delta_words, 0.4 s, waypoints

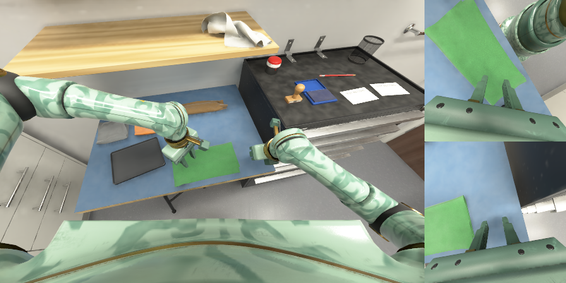R 176 497 256, -10 92 38, 98 3 18, 31. L -84 471 215, 11 99 -7, -58 0 -81, 33. Base. Head 0 58. Camera 1365, 0 85 53, 100 0 0

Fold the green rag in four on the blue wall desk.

R left 24 up 1 near 5 tipnear 14 ccw 2 tipright 5 open 3 L right 30 down 3 away 24 cw 10 tipright 1 B500500500
